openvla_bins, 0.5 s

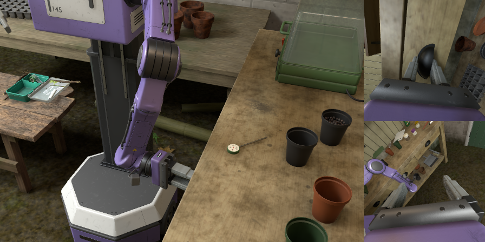R -455 -196 864, 54 83 -14, -83 50 -26, 94. L 32 164 1009, 87 30 -39, -1 81 59, 33. Camera 776, 1 -81 -59

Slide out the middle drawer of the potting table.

128 128 128 128 128 128 255 84 118 140 128 128 128 0
